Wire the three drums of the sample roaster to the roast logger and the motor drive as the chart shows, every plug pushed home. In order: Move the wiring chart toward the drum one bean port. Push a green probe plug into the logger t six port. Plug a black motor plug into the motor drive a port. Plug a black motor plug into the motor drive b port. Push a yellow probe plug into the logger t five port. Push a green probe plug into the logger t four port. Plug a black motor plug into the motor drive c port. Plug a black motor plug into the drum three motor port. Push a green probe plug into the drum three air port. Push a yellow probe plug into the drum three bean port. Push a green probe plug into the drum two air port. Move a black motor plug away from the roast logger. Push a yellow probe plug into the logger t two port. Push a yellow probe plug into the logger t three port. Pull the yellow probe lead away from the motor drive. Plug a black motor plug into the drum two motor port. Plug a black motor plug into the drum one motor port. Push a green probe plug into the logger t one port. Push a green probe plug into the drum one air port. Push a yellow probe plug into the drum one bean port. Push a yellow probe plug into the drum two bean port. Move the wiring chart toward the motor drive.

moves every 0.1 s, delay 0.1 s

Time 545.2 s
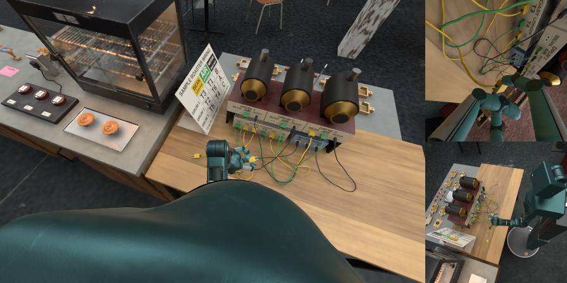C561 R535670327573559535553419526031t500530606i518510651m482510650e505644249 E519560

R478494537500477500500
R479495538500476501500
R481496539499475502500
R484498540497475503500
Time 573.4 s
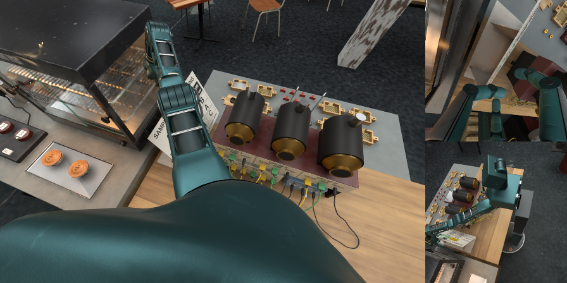C561 R456634383523597491591475465052t500505639i543525652m458524652e479581320 E519560

Rt500488503
Rt500488502
Rt500488502
Rt500487502
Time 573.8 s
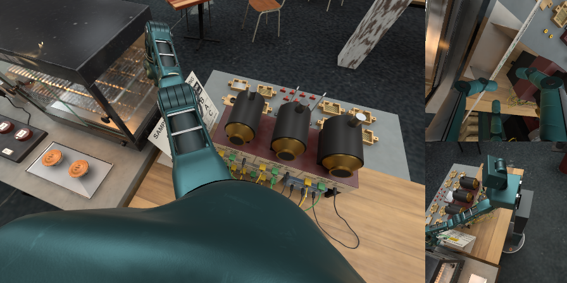C561 R456634383523597491591475465058t500487644i543525652m457525653e479581320 E519560

Rt500476508
hold
R500501500
R501505499
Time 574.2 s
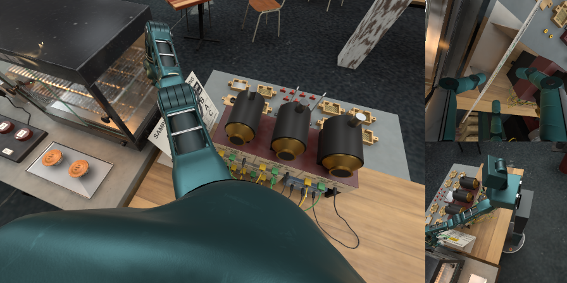C561 R456634383523597491591475465072t500466652i543525652m457525653e479581320 E519560

R502511497
R504517496
R505521496
R505522497
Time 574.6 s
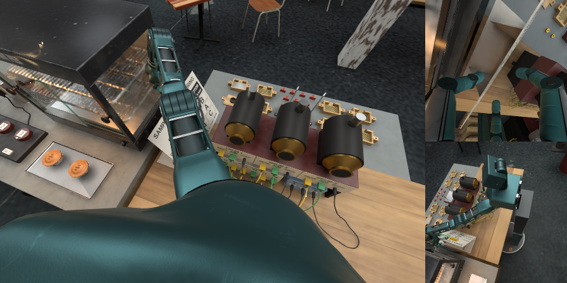C561 R458640382523597491591475465073t500466652i543525652m457525653e480587318 E519560

R505521498
R505517498
R503513499
R502508500
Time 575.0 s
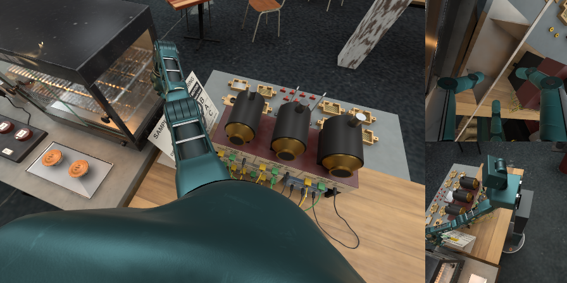C561 R459648381523597491591475465073t500466652i543525652m457525653e482591317 E519560

R501504500
hold
hold
hold
Rt500511503i488493501m513493501
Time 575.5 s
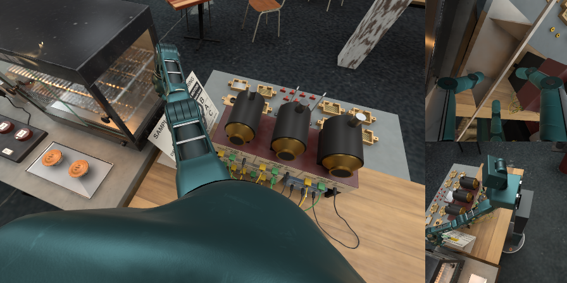C561 R460649381523597491591475465073t500466652i543525652m457525653e482591317 E519560

Rt500518498i493496503m507496503
Rt500524493i482490496m518490496
Rt500526489i483490495m518490495
Rt500522490i483490495m517490495
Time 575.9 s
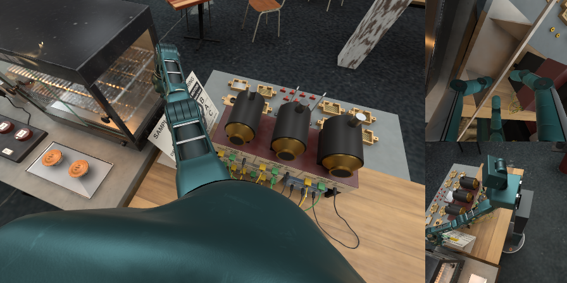C561 R460649381523597491591475465023t500494646i523514650m477513650e482591317 E519560

Rt500519491i484491493m516491493
Rt500518491i484491492m516491492
Rt500518490
Rt500520488i488493494m512493494
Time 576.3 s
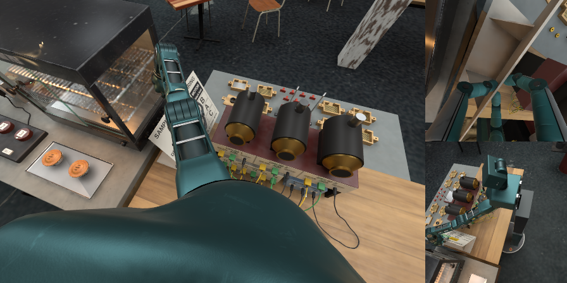C561 R460648381523597491590475465017t500495648i519511649m481511649e482591317 E519560

Ri490493495m510493495
Ri491494495m509494495
Ri492494496m508494496
hold
R502501499
R504500498501500502500
R506498497501500503500
